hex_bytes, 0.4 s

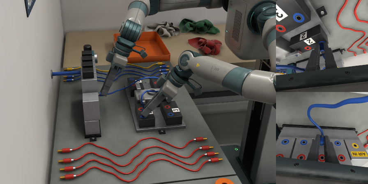R -133 640 1168, -41 90 -16, 13 -12 -98, 13. L 29 667 1063, -58 81 11, -19 -1 -98, 13. Base. Camera 1583, 0 48 88, 100 0 0

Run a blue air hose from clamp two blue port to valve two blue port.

79980883B7EE7937F8FFF8417FC85180382D805FFF7FB801802
